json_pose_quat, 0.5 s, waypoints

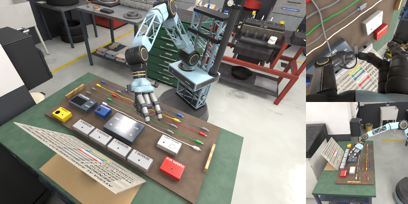R 794 444 119, 22 58 -79, -1 81 59, 5, tips 0 -17 158, 30 95 176, 0 11 160, -30 95 176. Base. Camera 1078 890 704, -44 -58 -68, -83 56 5
{"arm": {"position": [0.794, 0.444, 0.119], "rotation": [0.105, 0.029, 0.945, 0.308], "gripper": 0.005, "thumb": [0.000, -0.017, 0.158], "index": [0.030, 0.095, 0.176], "middle": [0.000, 0.011, 0.160], "ring": [-0.030, 0.095, 0.176]}, "base": [0.000, 0.000, 0.000]}

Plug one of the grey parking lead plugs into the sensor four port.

{"arm": {"position": [0.953, 0.351, 0.115], "rotation": [0.265, -0.190, 0.920, 0.216], "gripper": 0.000, "thumb": [0.000, -0.010, 0.154], "middle": [0.000, 0.001, 0.154]}}
